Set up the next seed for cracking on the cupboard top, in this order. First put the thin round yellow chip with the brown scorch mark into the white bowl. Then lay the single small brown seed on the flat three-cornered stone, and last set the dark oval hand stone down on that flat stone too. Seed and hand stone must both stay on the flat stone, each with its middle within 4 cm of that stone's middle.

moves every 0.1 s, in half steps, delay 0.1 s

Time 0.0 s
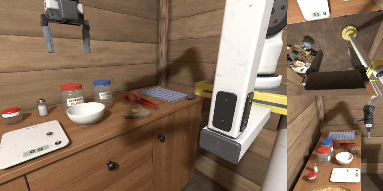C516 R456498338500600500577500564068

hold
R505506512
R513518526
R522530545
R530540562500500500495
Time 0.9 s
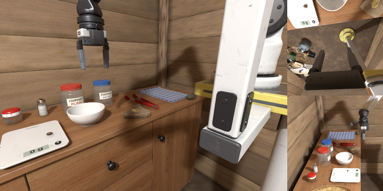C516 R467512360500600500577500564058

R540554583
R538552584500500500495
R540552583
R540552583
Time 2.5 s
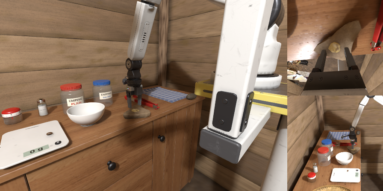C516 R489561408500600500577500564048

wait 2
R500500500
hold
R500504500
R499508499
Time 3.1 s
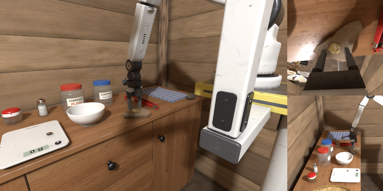C516 R489561408500600500577500564048

R499510499
R500510497
R500510497
R499510499
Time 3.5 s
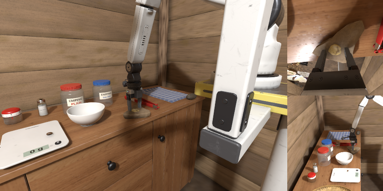C516 R489563408500600500577500564048

R499510501
R500510500
R500510500
R500500500
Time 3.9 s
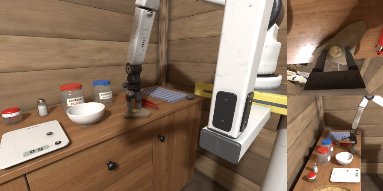C516 R489564408500600500577500564048

hold
hold
hold
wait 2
R500500500500500500497
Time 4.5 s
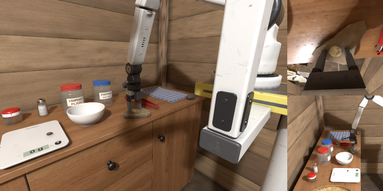C516 R489564408500600500577500564048

hold
R500500500500500500497
hold
R500500500500500500497
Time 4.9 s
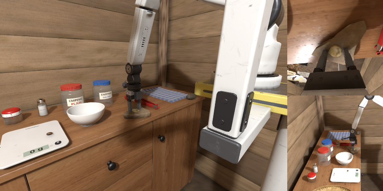C516 R489564408500600500577500564042

hold
R500500500500500500497
hold
R500500500500500500497
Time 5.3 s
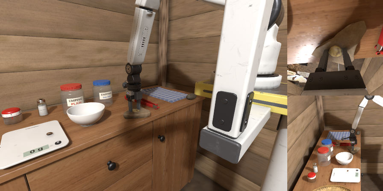C516 R489564408500600500577500564036

hold
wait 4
R499480499500498500500
R494456497500494500500
R479440492500486500500
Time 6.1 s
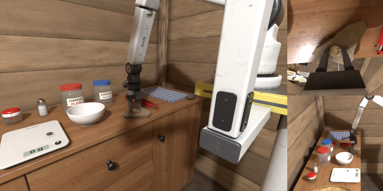C516 R489561408500600500576500565034

R461436484500480500500
R436448474500474500500
R415464466500468500500
R406478462499466499500
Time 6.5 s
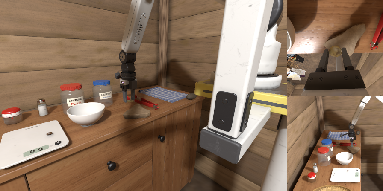C516 R479550404500600500565500576034

R403484461499466499500
R404490463499466501500
R406494462499466501500
R407510463500466500500
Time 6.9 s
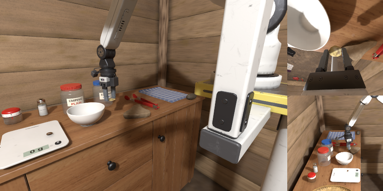C516 R458546396500600500543500590034

R412530466501468501500
R432554473501472501500
R456570481500476500500
R476570489499486501500
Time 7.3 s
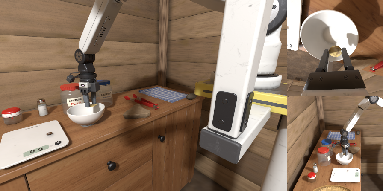C516 R442555389500600500522500598034

R489560497499494501500
R497544500
R500532500
R500516500
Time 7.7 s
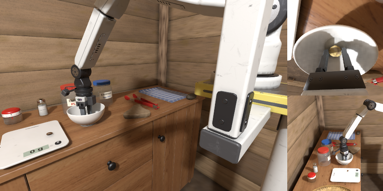C516 R440566388500600499517500598034

R500506500
hold
hold
R500500500500500500510
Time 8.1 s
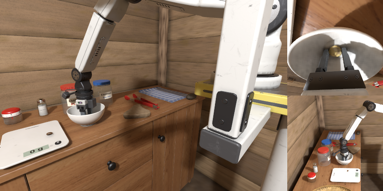C516 R439568388500600500517500598034

hold
hold
hold
R500496500
R500480500
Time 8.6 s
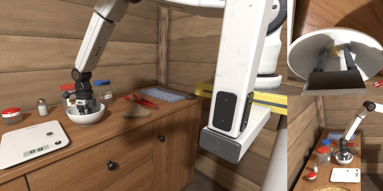C516 R439567388500600500517500598044

R499460499500498500500
R495440491500488500500
R487428482500478500497
R475432466500470500500
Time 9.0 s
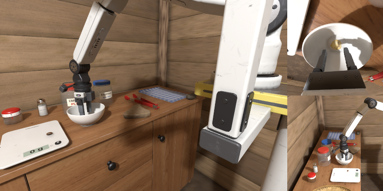C516 R438556386500600500509500600041

R465446453500468500497
R457466441500466500500
R453482437500466500497
R452498433500466500500
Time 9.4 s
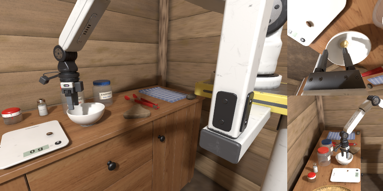C516 R430548374500600500485500599036

R452506433500466500497
R455522436500466500500
R459536443500468500497
R471548459500476500500
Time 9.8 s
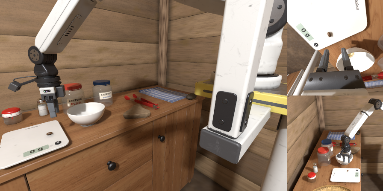C516 R420552361500600500461500592030

R484550477500484500497
R493546490499492501500
R497536497499498501497
R499520501
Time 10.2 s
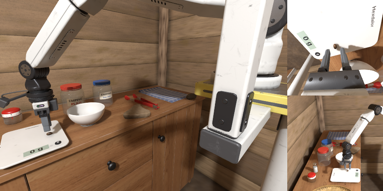C516 R418561357500600500454500589024

hold
hold
hold
R500506500
R501514499
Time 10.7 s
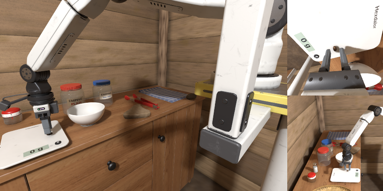C516 R418562358500600499454500589024

R501518499
R500516500
hold
hold
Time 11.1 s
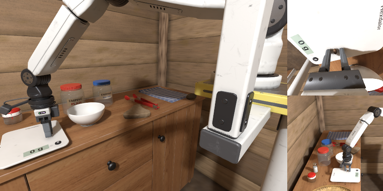C516 R418566358500600499454501589024

hold
R500500500500500500497
R500500500500500500496
hold
R500500500500500500497
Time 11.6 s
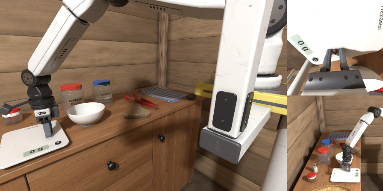C516 R418565358500600499454500589020

hold
R500500500500500500497
hold
R500500500500500500497
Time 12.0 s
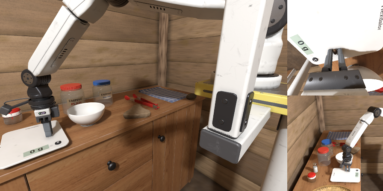C516 R418565358500600499454500589014

hold
R500500500500500500497
hold
hold
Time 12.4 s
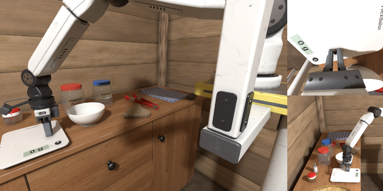C516 R418565358500600499454500589009

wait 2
R501478501500504500500
R504454502500510500500
R511436506500522500500
R519430512500532500500
R532434520500538500500
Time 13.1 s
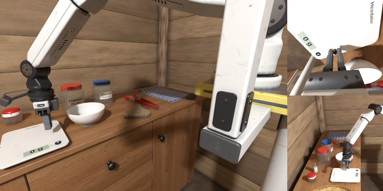C516 R419555359500600500465500594009

R543448526501538499500
R552466531501538499500
R555480534500538500500
R558490534500538500500
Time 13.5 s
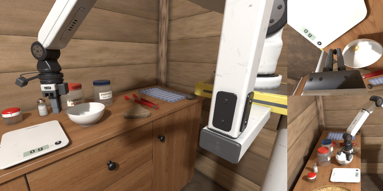C516 R427546363500600500489500599009

R556498535500538500500
R555504534499536499500
R555506534499536499500
R555506534500538500500
